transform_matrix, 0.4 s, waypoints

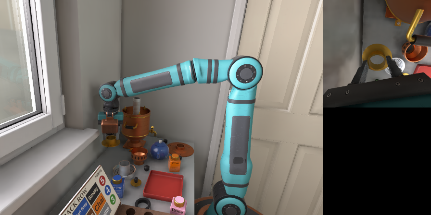R 589 256 130, 0 0 -100, -68 -73 0, 49. Camera -66 806 558, 54 -79 -30, -81 -58 8
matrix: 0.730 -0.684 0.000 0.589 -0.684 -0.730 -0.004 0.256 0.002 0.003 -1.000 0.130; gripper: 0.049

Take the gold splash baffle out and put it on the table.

matrix: 0.744 -0.668 -0.001 0.589 -0.668 -0.744 -0.005 0.256 0.003 0.004 -1.000 0.040; gripper: 0.039
